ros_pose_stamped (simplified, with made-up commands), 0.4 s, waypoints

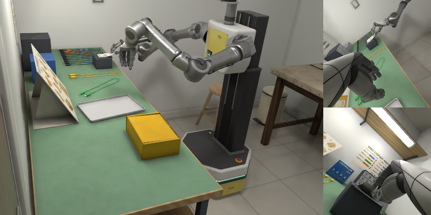R 664 -424 898, 86 -10 -50, 50 0 87, 0, tips 17 43 134, 25 56 135, 7 56 135, -11 51 131. L 713 90 978, 0 1 -100, -8 100 1, 32, tips 15 -27 134, 25 -74 135, 7 -75 135, -11 -76 131. Base. Camera 1189 1572 1510, -38 -81 -44, -92 39 7
right_pose: {position: {x: 0.6636, y: -0.4238, z: 0.8985}, orientation: {x: 0.628, y: 0.594, z: 0.323, w: 0.384}}
right_gripper: {position: 0.0000}
right_thumb: {thumb_x: 0.0174, thumb_y: 0.0434, thumb_z: 0.1338}
right_index: {index_x: 0.0247, index_y: 0.0565, index_z: 0.1345}
right_middle: {middle_x: 0.0067, middle_y: 0.0556, middle_z: 0.1351}
right_ring: {ring_x: -0.0113, ring_y: 0.0508, ring_z: 0.1306}
left_pose: {position: {x: 0.7128, y: 0.0897, z: 0.9777}, orientation: {x: 0.039, y: -0.999, z: -0.003, w: 0.002}}
left_gripper: {position: 0.0316}
left_thumb: {thumb_x: 0.0146, thumb_y: -0.0267, thumb_z: 0.1345}
left_index: {index_x: 0.0246, index_y: -0.0744, index_z: 0.1354}
left_middle: {middle_x: 0.0065, middle_y: -0.0745, middle_z: 0.1350}
left_ring: {ring_x: -0.0112, ring_y: -0.0757, ring_z: 0.1310}
base: {forward: 0.0000, left: 0.0000, turn_left: 0.000}

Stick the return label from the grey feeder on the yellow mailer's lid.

right_pose: {position: {x: 0.6695, y: -0.4234, z: 0.9413}, orientation: {x: 0.629, y: 0.595, z: 0.321, w: 0.384}}
right_thumb: {thumb_x: 0.0181, thumb_y: 0.0518, thumb_z: 0.1308}
right_index: {index_x: 0.0242, index_y: 0.0535, index_z: 0.1339}
right_middle: {middle_x: 0.0063, middle_y: 0.0514, middle_z: 0.1330}
right_ring: {ring_x: -0.0113, ring_y: 0.0508, ring_z: 0.1302}
left_pose: {position: {x: 0.7127, y: 0.0898, z: 0.9774}, orientation: {x: 0.034, y: -0.999, z: -0.001, w: 0.003}}
left_gripper: {position: 0.0325}
left_thumb: {thumb_x: 0.0147, thumb_y: -0.0267, thumb_z: 0.1345}
left_middle: {middle_x: 0.0066, middle_y: -0.0748, middle_z: 0.1355}
left_ring: {ring_x: -0.0112, ring_y: -0.0750, ring_z: 0.1311}
base: {forward: -0.0001, left: -0.0004, turn_left: 0.000}
